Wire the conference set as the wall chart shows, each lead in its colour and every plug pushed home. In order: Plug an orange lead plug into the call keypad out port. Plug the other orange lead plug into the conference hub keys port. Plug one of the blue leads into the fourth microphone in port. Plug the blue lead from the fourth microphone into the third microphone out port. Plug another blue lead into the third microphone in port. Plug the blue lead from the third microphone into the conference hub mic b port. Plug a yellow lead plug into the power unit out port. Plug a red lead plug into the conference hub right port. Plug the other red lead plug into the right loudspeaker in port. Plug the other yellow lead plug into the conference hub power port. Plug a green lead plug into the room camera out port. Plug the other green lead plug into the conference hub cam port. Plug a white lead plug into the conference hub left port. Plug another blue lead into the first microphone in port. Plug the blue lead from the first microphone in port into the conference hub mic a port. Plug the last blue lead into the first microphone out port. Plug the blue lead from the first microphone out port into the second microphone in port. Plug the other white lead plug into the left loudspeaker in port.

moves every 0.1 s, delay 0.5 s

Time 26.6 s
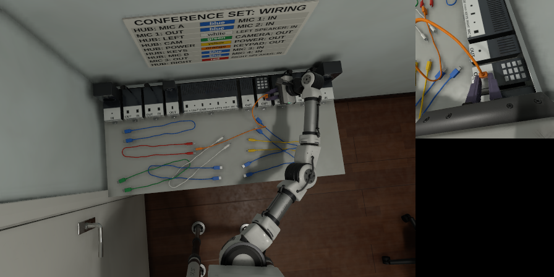C582 R564815339443582497490496599016e583764251

R500507500
R501509500
R501511500
R501511500
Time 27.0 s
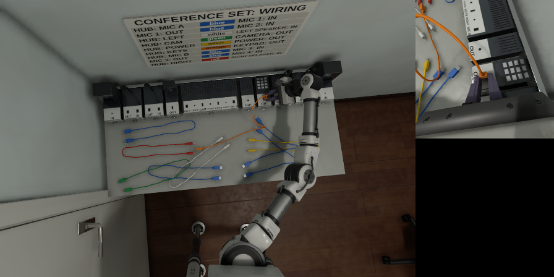C582 R564818338443582497490496599016e583766251

R501513501
R501514501
R501513501
R501516501
